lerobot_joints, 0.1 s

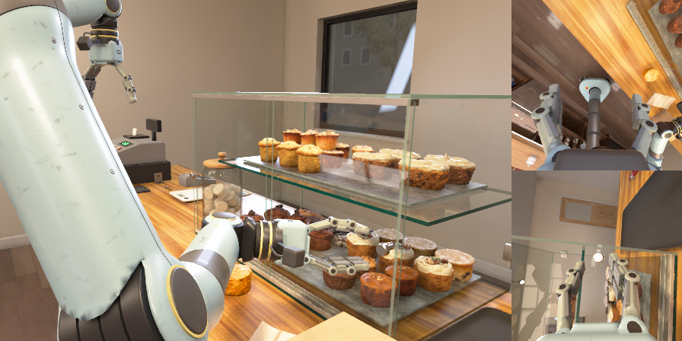R joints -14 29 102 -58 -80 -8, 351 -608 204, 27 -96 -9, -19 3 -98, 42. L joints 87 -22 20 -1 -108 22, 629 -4 422, 0 0 -100, 0 -100 0, 104. Torso joints 667. Camera -291 -551 453, 96 18 -19, 19 -98 1
{"right_j1.pos": -14.3, "right_j2.pos": 28.7, "right_j3.pos": 102.3, "right_j4.pos": -57.8, "right_j5.pos": -80.1, "right_j6.pos": -7.5, "right_grip.pos": 40, "left_j1.pos": 87.1, "left_j2.pos": -22.1, "left_j3.pos": 20.5, "left_j4.pos": -1.1, "left_j5.pos": -107.8, "left_j6.pos": 21.7, "left_grip.pos": 100, "t1.pos": 666.9}

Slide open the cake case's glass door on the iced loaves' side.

{"right_j1.pos": -13.4, "right_j2.pos": 31.1, "right_j3.pos": 99.3, "right_j4.pos": -55.7, "right_j5.pos": -78.8, "right_j6.pos": -5.1, "right_grip.pos": 38, "left_j1.pos": 87.1, "left_j2.pos": -22.1, "left_j3.pos": 20.6, "left_j4.pos": -1.2, "left_j5.pos": -107.8, "left_j6.pos": 21.7, "left_grip.pos": 100, "t1.pos": 666.9}
